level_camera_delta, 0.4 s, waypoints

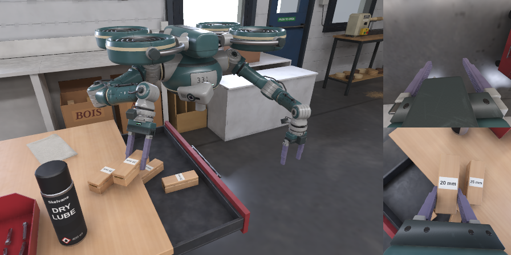R -181 459 633, -18 87 -46, -93 0 37, 45. L 431 634 903, 0 100 0, -90 0 -43, 80. Camera 1412, 0 46 89, 100 1 0

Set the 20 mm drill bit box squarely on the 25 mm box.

R422486515499506501490 L500500500500500500500
